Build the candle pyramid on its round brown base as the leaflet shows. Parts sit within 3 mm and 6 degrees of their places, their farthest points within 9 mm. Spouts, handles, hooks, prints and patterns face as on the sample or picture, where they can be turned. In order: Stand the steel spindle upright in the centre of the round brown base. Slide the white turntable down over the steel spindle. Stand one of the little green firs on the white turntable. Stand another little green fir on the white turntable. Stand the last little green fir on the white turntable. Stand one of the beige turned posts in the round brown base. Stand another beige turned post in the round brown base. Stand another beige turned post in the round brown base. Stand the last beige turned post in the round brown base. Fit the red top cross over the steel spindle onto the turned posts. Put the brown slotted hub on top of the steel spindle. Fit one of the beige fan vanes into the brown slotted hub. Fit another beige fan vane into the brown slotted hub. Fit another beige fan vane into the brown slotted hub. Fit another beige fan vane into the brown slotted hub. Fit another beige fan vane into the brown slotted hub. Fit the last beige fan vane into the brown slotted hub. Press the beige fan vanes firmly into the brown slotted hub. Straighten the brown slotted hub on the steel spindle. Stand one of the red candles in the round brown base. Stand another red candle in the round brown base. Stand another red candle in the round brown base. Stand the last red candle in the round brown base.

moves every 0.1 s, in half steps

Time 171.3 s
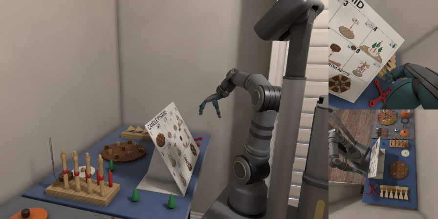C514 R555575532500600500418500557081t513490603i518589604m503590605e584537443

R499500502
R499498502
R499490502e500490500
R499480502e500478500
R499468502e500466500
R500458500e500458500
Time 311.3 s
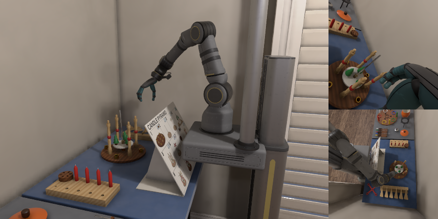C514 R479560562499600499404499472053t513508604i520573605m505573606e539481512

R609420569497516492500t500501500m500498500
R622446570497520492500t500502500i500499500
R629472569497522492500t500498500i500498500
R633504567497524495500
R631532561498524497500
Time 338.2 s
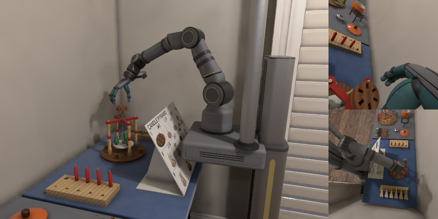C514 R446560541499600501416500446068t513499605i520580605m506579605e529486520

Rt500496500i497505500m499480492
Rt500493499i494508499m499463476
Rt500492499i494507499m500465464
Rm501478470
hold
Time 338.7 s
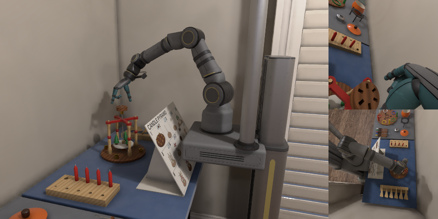C514 R446560541499600501416500446061t513491604i514589604m505538572e529486520

Rm500498494
Rm500499495
R498502504t500507501i500497501m500500495
R492510517500504500500t500513501i500492501
R484520533501508502500t500515501i500489501
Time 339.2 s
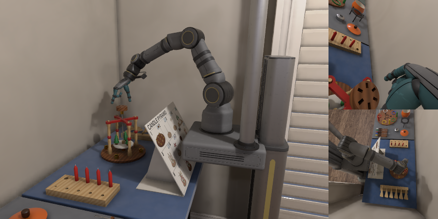C514 R445561542499600501415500447053t513496604i513586605m505537563e529487521

R473534552504516502500t500512500i500488500
R462544569508524502500t500511500i500487500
R458554581510532500500t500513500i500487500
R458560589513538501500t500515500i500487500
R468568592513544501500t500511500i500488500
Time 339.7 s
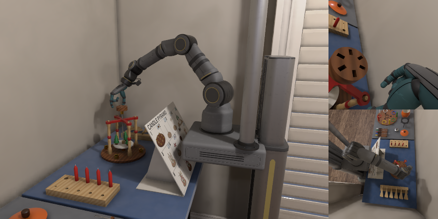C514 R437571558500600506407502464023t513515605i513566605m505537562e521494527

R478572592514546503500t500505500
R494576591514548503500t500502499i500495499
R506580590514548503500i500499500
R516582588514546503500t500501500i500499500
R519584586514542503500t500507499i500493499m500500499
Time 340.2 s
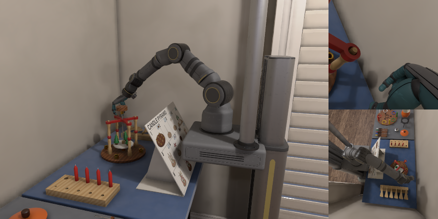C514 R436589579502599516400502500014t513521604i513558605m505536562e515503532

R518584584511538502500t499500500i499499500m500500501
R514584578511534502500t500502500i500498500m500500501
R510578565508528502500t501507498i501494498m500500499
R506568549508522502500t500501500i500498500m500501500
R504550531506514501500t500506499i500494499m500500498
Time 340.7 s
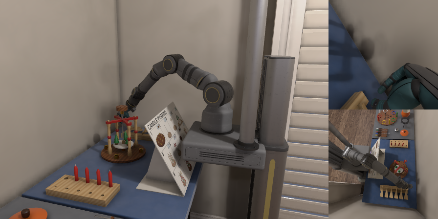C514 R439607595506597522403500525004t513528603i514551604m505537561e510516537

R502534518503508501500t499496501i499505501m500500501
Ri499504501
R501506502t500495501
hold
hold
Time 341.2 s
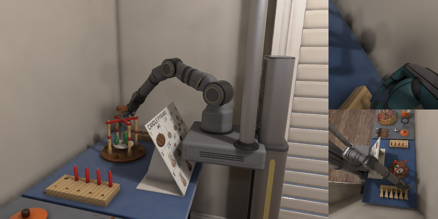C514 R440611597507597523404500528010t513524604i513556605m505537562e509519538

R501502502
R503516505
R504534507502498499500
R506540508
R504534507
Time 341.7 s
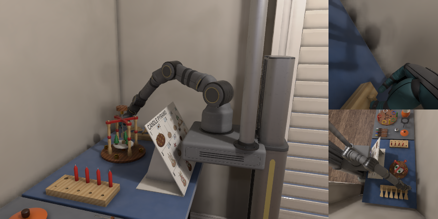C514 R440617598507597523404500527010t513523604i513556605m505537562e509523540

R503520505
hold
hold
hold
R500500500t500505500i501495500
hold
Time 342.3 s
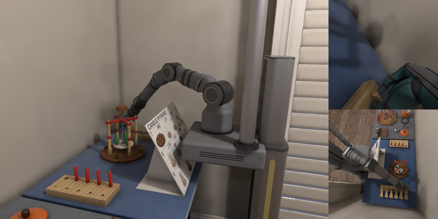C514 R441619599507597524404500528008t513525604i513554605m505537562e509525541

Ri500495500
Rt500504500i500495500
Rt500504500i500495500
Ri501495500
Rt500504500
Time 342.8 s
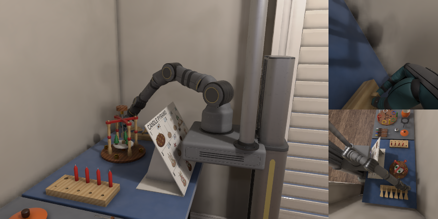C514 R441619599507597524404500528000t513530605i514548606m505537562e509525541

Rt500503499i501496498
Rt500507498i501492497m500500497
Rt500507497i501491496
Rt500508497i501491497
Rt501508497m500500497
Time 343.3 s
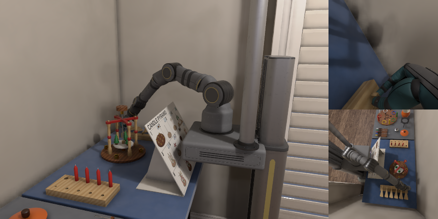C514 R441619599507597524404500528000t513531604i514547605m505537560e509525541

hold
Rm500500497
hold
Rm500500497
R500488500
R500470500
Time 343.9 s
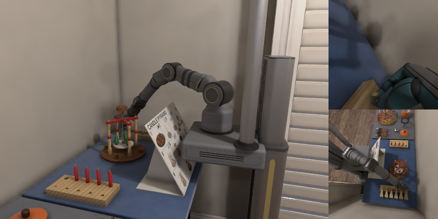C514 R441618599507597524404500528000t513531604i513547605m505537555e509524541

R499446491500498500500m500500498
R495424479500494500500
R494408463500480500500e515430473
R496398447501458497500e534424482
R498400441502442496500e546430493
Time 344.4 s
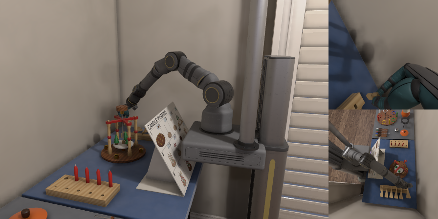C514 R439599592503597525401501511000t513531604i514547605m505537553e512511537

R500408442502434496500e549444501
R502418446502432499500e544460504
R501426448502430499500
R502430450502430499500
R504434452502430499500
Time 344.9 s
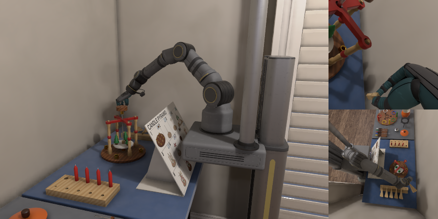C514 R439581579491596526409502459000t513531604i514547605m505537553e522502537

R506438452503432501500
R505438453501432502500
R506440452501432502500
R505442451501430502500
R507444449499430503500
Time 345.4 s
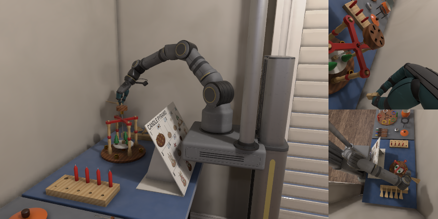C514 R440567568477595519443503418000t513531604i514547605m505537553e524500538

R506446448499432503500
R505446443499432503500
R505446439499432503500
R504450432497432502500
R506456423497434502500
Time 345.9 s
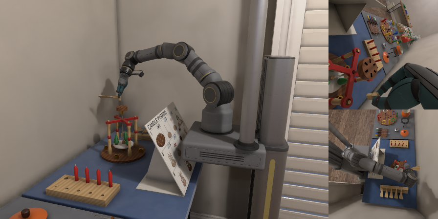C514 R441555553468595503494501400000t513531604i514547605m505537553e521502537

R507472421497438502500
R506494419498444501500
R504516435498456501500
R501530458498470501500
R501528480498484501500
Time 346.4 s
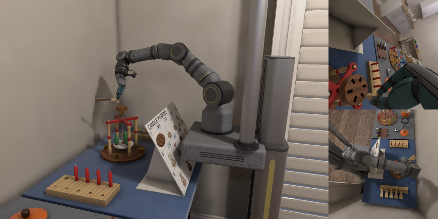C514 R442556538468594490530500404000t513531604i514547605m505537553e517504535

hold
hold
hold
R500508500499500498500
R500514500
R500518500499500498500
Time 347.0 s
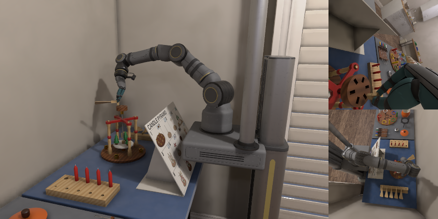C514 R442559538469594489531500405000t513531604i514547605m505537553e516505535

R500516500
hold
hold
hold
R499502503499500496500t502509497i502490496m500501499
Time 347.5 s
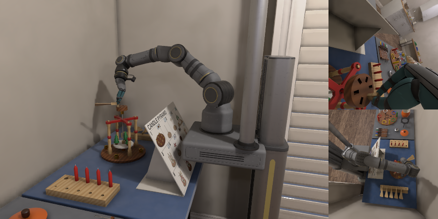C514 R442561538469594489531499405000t513531604i514547605m505537553e516505535

R497506502500500493500t502512496i502488495
R498512501i502487495
R500518500
R500520500
R498520501
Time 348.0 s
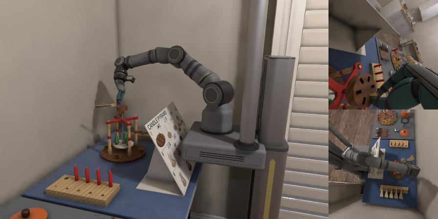C514 R442563538472595489531498405000t513531604i514546605m505538553e515507535

hold
hold
R501506502
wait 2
R500502500t503509497i502491497
R498500501t501503499i501497499
Rt500499500i500501500
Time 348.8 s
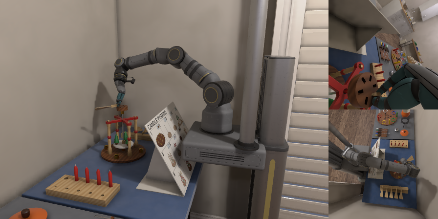C514 R442564538472595489531498405000t513530604i514547605m505538553e515507536

Rt500499500
Rt500498500i499502500
Rt500498500i499502500
Rt500497500i499504500
Rt500498500
Rt500499500i499503500
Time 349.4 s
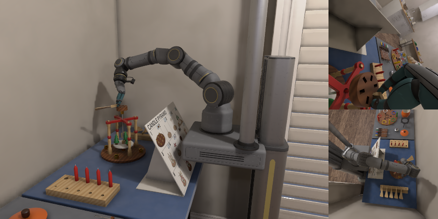C514 R442564538472595489531498405005t512527604i513551605m505538553e514508536

Ri500502500
R503498501t500499500i499503500m500500501
R507482503t501496500i500506499m500500502
R511464505500502500500i500505500m500499506
R514446517501512497500i500502500m500499504
R515442533502526496500m500499506
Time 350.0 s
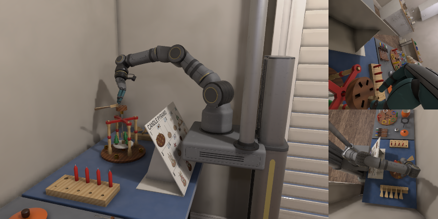C514 R443559539472596490529498404011t513523604i513557605m505537557e516505535

R514458556503540493500
R511486573503550491500m500500504
R507516582502558489500
R506534580502562489500m500500502
R506546573501566487500
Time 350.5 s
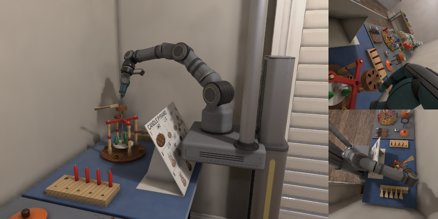C514 R446557555478597502490500401011t513523604i513556605m505536562e521503538

R503550565499566488500
R503552558499566488500
R504552555498566489500
R505554554496568491500
R504554553494568492500
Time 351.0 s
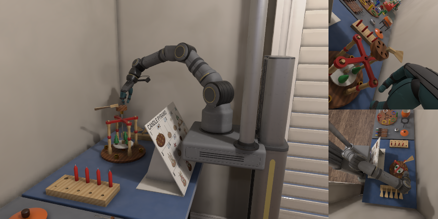C514 R447569569490599509441501419011t513523604i513556605m505536562e524503540

R505556550496566493500
R505556547496566493500
R507560546495566496500
R508562548493568497500
R508564548494568499500
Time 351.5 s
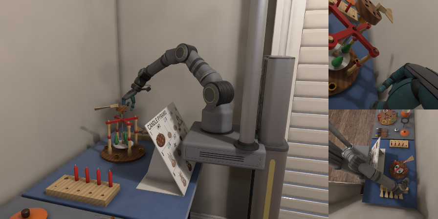C514 R449582580499600507408502460011t513523604i513556605m505536562e525504541

R510568547494566499500
R511574548496566501500e487516506
R514580549494566502500
R516584549495562503500
R518586544497554502500
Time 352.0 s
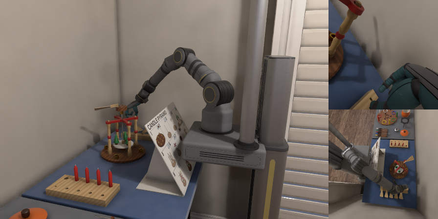C514 R452600591501600501401501511011t513523604i513556605m505536562e522508544

R515570533498536501500
R509550520500518500500
R505526511
R502512503500502500500
hold
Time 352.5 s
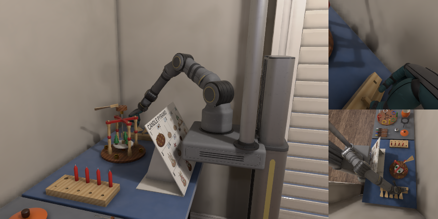C514 R454611596501600500404501528011t513523604i513556605m505536562e522514547

hold
hold
R499518498
R496536498501498502500
R496544498
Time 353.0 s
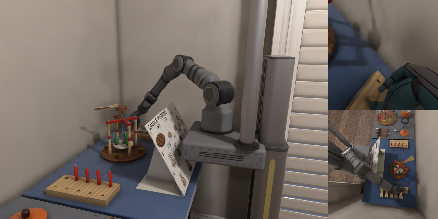C514 R454615595500600500404500528011t513523604i513556605m505536562e522516548

R499536498
R500522500
hold
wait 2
Rt500501500i500498500
Rt500504500i500496500
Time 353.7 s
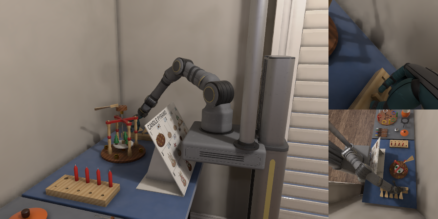C514 R453619595500600500404500527010t513524604i513555605m505536562e522520550

Ri500496500
Ri500496500
Rt499503500i500496500
Rt500503500i501496500
Ri501495500
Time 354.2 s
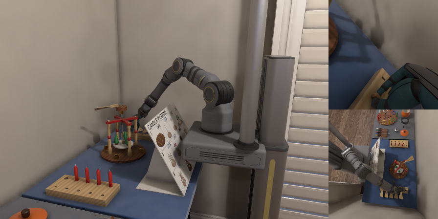C514 R453619595500600500404500527002t513529604i513549605m505536562e522520550

Rt500503500i500495500
Rt500503500i500495500
Rt500501500i500498499
Rt500505498i501494497m500500498
Rt501507497i502492496m500500497
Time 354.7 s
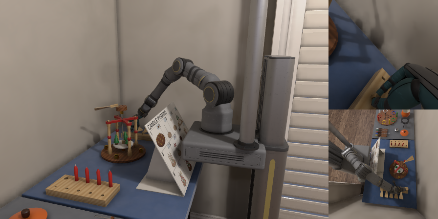C514 R453619595500600500404500527000t513529604i514546605m505536562e522520550

Ri501493497
Rt501508498i501493498m500500497
Rm500500497
hold
Rm500500497
hold
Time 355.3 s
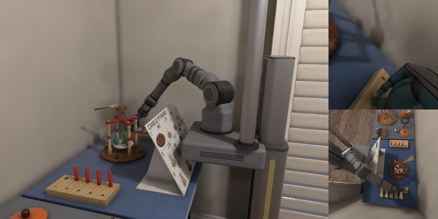C514 R453619595500600500404500527000t513530604i514547605m505537557e522520550

R500496500
R500480500t500507498m500500498
R501462497
R500442486
R500428471m500501498
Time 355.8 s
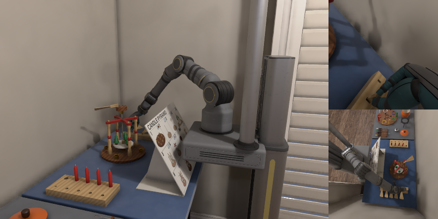C514 R453613595500600501404500527000t512530604i514546605m505537554e522515549

R500410454501500497500
R500394440501500494500
R498384429500500493500
R497382425500500493500
R497382420501498494500
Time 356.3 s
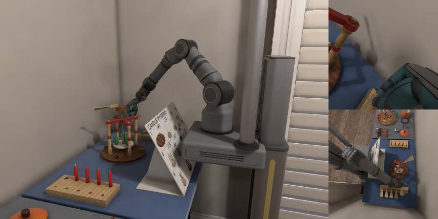C514 R453590581503600501404503527000t512530604i514546605m505538553e524496533

R496382418504496495500
R494382417504494495500
R492386414505492497500
R488392411505492497500
R483402407506492498500
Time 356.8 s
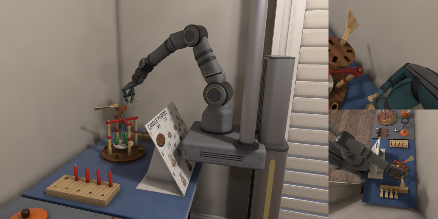C514 R452563562505600505403504523000t512530604i514546605m505538553e532483513

R476434408504492499500
R471470414504494499500
R476502436502496499500
R484516462
R493516486
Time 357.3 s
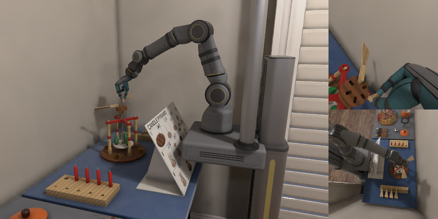C514 R447556545506599509402504519000t512530604i514546605m505538553e536481506

hold
hold
R500500500
hold
hold
R497504499501504497500
